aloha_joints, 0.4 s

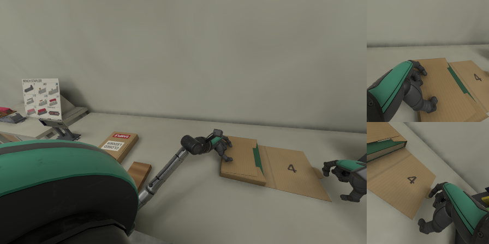R joints 91 50 -97 94 72 -45 23, 583 -168 43, -4 -2 -100, 89 46 -5, 41, tips 16 8 120, 15 85 119, 6 43 74, -10 40 66, -21 39 60. L joints 4 18 -2 120 29 -58 49, 520 156 45, 27 -67 -69, -93 -38 0, 41, tips 16 -8 117, 16 -85 118, 6 -44 75, -10 -40 66, -22 -39 60. Torso joints 228. Base. Camera 131 58 495, 59 56 -59, 64 -77 -9
[0.067, 0.311, -0.041, 2.090, 0.502, -1.006, 0.858, 0.43, 0.016, -0.008, 0.117, 0.016, -0.085, 0.118, 0.006, -0.044, 0.075, -0.010, -0.040, 0.066, -0.022, -0.039, 0.060, 1.585, 0.880, -1.693, 1.635, 1.249, -0.790, 0.405, 0.43, 0.016, 0.008, 0.120, 0.015, 0.085, 0.119, 0.006, 0.043, 0.074, -0.010, 0.040, 0.066, -0.021, 0.039, 0.060, 0.228, 0.000, 0.000, 0.000]

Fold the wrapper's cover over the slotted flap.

[0.068, 0.309, -0.046, 2.077, 0.498, -1.005, 0.856, 0.43, 0.012, -0.008, 0.117, 0.014, -0.085, 0.118, 0.006, -0.044, 0.075, -0.010, -0.040, 0.066, -0.021, -0.039, 0.060, 1.529, 0.870, -1.699, 1.579, 1.244, -0.722, 0.350, 0.43, 0.015, 0.008, 0.118, 0.015, 0.086, 0.119, 0.006, 0.043, 0.075, -0.010, 0.040, 0.066, -0.021, 0.039, 0.060, 0.228, 0.000, 0.000, 0.000]
